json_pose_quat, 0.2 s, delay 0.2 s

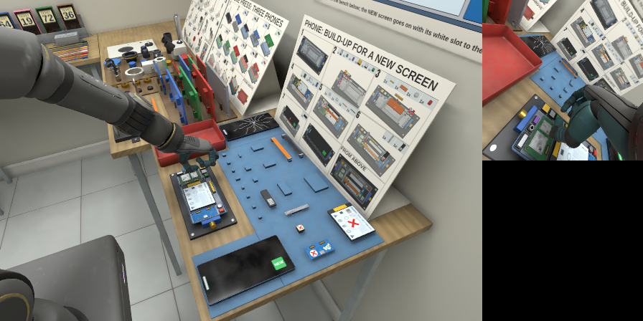R 387 279 39, 0 -1 -100, 100 -7 0, 6, tips 15 26 90, 15 52 91, 6 36 62. Base. Camera 302 -228 508, 26 70 -66, 92 -38 -5
{"arm": {"position": [0.387, 0.279, 0.039], "rotation": [0.003, 0.733, 0.680, -0.002], "gripper": 0.006, "thumb": [0.015, 0.026, 0.090], "index": [0.015, 0.052, 0.091], "middle": [0.006, 0.036, 0.062]}, "base": [0.000, 0.000, 0.000]}

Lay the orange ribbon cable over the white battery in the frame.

{"arm": {"position": [0.500, 0.287, 0.038], "rotation": [-0.001, 0.730, 0.683, -0.002]}}
